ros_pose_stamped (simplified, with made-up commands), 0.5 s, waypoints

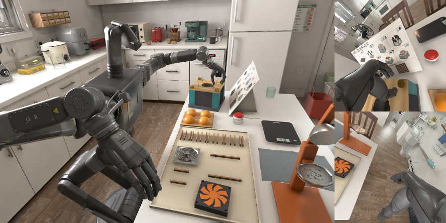R 275 -456 1068, 0 0 -100, 94 -35 0, 96, tips 15 -12 123, 21 106 124, 4 106 125, -13 107 122, -28 104 102. L 479 533 955, 0 1 -100, -95 -31 -1, 35, tips 15 -22 124, 24 -72 125, 6 -72 125, -10 -40 66, -22 -39 60. Base. Camera 444 -799 1452, -21 86 -47, 98 20 -6
right_pose: {position: {x: 0.2745, y: -0.4558, z: 1.0677}, orientation: {x: 0.820, y: 0.572, z: -0.002, w: 0.000}}
right_gripper: {position: 0.0960}
right_thumb: {thumb_x: 0.0150, thumb_y: -0.0120, thumb_z: 0.1231}
right_index: {index_x: 0.0211, index_y: 0.1056, index_z: 0.1242}
right_middle: {middle_x: 0.0040, middle_y: 0.1063, middle_z: 0.1253}
right_ring: {ring_x: -0.0125, ring_y: 0.1067, ring_z: 0.1216}
right_little: {little_x: -0.0281, little_y: 0.1044, little_z: 0.1022}
left_pose: {position: {x: 0.4794, y: 0.5329, z: 0.9550}, orientation: {x: -0.808, y: 0.589, z: 0.002, w: 0.005}}
left_gripper: {position: 0.0351}
left_thumb: {thumb_x: 0.0148, thumb_y: -0.0217, thumb_z: 0.1243}
left_index: {index_x: 0.0241, index_y: -0.0719, index_z: 0.1253}
left_middle: {middle_x: 0.0058, middle_y: -0.0717, middle_z: 0.1250}
left_ring: {ring_x: -0.0099, ring_y: -0.0400, ring_z: 0.0659}
left_little: {little_x: -0.0216, little_y: -0.0388, little_z: 0.0597}
base: {forward: 0.0000, left: 0.0000, turn_left: 0.000}

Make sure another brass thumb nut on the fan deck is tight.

right_pose: {position: {x: 0.2745, y: -0.4557, z: 1.0677}, orientation: {x: 0.820, y: 0.572, z: -0.002, w: 0.000}}
left_pose: {position: {x: 0.4760, y: 0.5190, z: 0.9179}, orientation: {x: -0.808, y: 0.590, z: 0.001, w: 0.001}}
left_gripper: {position: 0.0353}
left_thumb: {thumb_x: 0.0148, thumb_y: -0.0220, thumb_z: 0.1242}
left_middle: {middle_x: 0.0054, middle_y: -0.0721, middle_z: 0.1251}
left_ring: {ring_x: -0.0099, ring_y: -0.0400, ring_z: 0.0658}
left_little: {little_x: -0.0214, little_y: -0.0387, little_z: 0.0597}
